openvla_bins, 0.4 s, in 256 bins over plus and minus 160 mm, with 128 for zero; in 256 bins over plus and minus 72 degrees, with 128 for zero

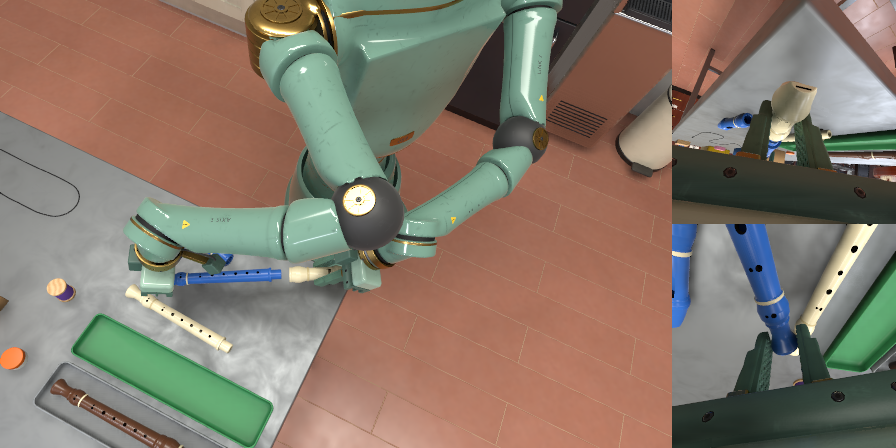R -311 97 801, -32 44 84, 8 90 -44, 25. L -27 91 839, -71 35 62, 7 90 -43, 23. Camera 852, 9 -44 -89

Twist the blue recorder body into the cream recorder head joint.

135 127 133 139 128 131 0 128 128 128 128 128 128 0
